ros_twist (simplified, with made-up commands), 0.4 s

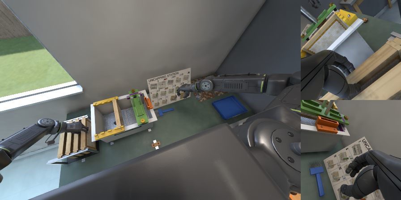R 423 -361 296, 0 0 -100, 82 57 0, 24, tips 13 21 104, 20 57 105, 5 57 105, -9 34 56, -18 33 50. L 444 347 169, 0 0 -100, 0 100 0, 21, tips 13 -23 104, 20 -57 105, 5 -57 105, -8 -34 51, -17 -33 46. Base. Head -19 57. Camera 119 -24 863, 51 -18 -84, -33 -94 0

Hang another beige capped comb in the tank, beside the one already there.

right_twist: {linear: {x: 0.000, y: 0.000, z: 0.000}, angular: {x: 0.00, y: 0.00, z: 0.00}}
right_gripper: {position: 0.023}
right_thumb: {thumb_x: 0.000, thumb_y: 0.000, thumb_z: 0.000}
right_index: {index_x: 0.000, index_y: 0.000, index_z: 0.000}
right_middle: {middle_x: 0.000, middle_y: 0.000, middle_z: 0.000}
right_ring: {ring_x: 0.000, ring_y: 0.000, ring_z: 0.000}
right_little: {little_x: 0.000, little_y: 0.000, little_z: 0.000}
left_twist: {linear: {x: 0.001, y: 0.001, z: 0.040}, angular: {x: 0.00, y: 0.00, z: 0.00}}
left_gripper: {position: 0.006}
left_thumb: {thumb_x: 0.000, thumb_y: 0.000, thumb_z: 0.000}
left_index: {index_x: 0.000, index_y: 0.000, index_z: 0.000}
left_middle: {middle_x: 0.000, middle_y: 0.000, middle_z: 0.000}
left_ring: {ring_x: -0.002, ring_y: 0.000, ring_z: -0.004}
left_little: {little_x: -0.002, little_y: 0.000, little_z: -0.007}
cmd_vel: {linear: {x: 0.000, y: 0.000}, angular: {z: 0.000}}
head: {pan: 0.00, tilt: 0.00}
